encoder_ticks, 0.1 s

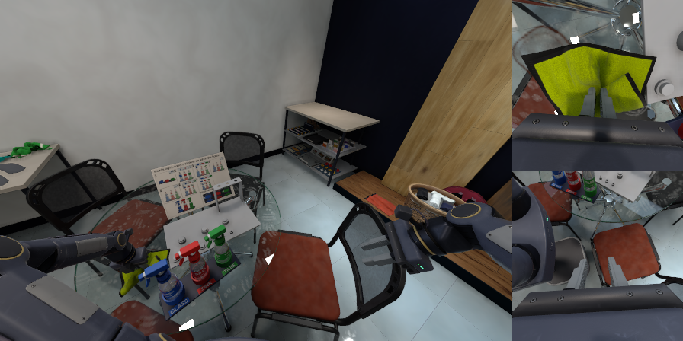R joints 18 -4 -3 109 17 74 -105, 348 -256 305, 13 57 -81, 98 -21 1, 35. L joints 71 34 26 101 -35 34 -5, 342 521 23, 13 -4 -99, 35 -93 9, 8. Torso joints 478. Base. Camera 58 12 760, 81 11 -57, 13 -99 0
2251,2001,2011,3288,2244,2892,855,35,2854,2432,2341,3192,1648,2437,1996,8,478,0,0,2048

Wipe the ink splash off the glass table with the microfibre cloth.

2251,2001,2011,3288,2244,2892,856,35,2830,2439,2331,3196,1640,2431,2020,4,478,0,0,2048
